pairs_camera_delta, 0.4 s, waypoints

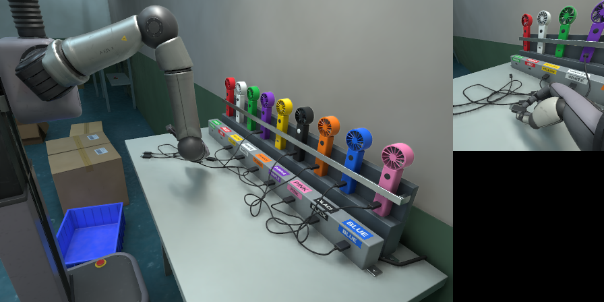R -123 18 928, -52 39 76, 71 -30 64, 3, tips 13 28 105, 14 50 106, 6 37 57, -8 35 50. Base. Camera 1269, 1 -90 -43

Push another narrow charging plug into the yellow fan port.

position x=+28 y=-13 z=-15 rotation rx=-0.2 ry=+26.6 rz=+12.8 grip=-3 thumb thumb_x=+0 thumb_y=+4 thumb_z=-1 index index_x=+1 index_y=-4 index_z=-1 middle middle_x=+0 middle_y=+0 middle_z=+0 ring ring_x=+0 ring_y=+0 ring_z=+0 | base forward=+0 left=+0 turn_left=+0.0
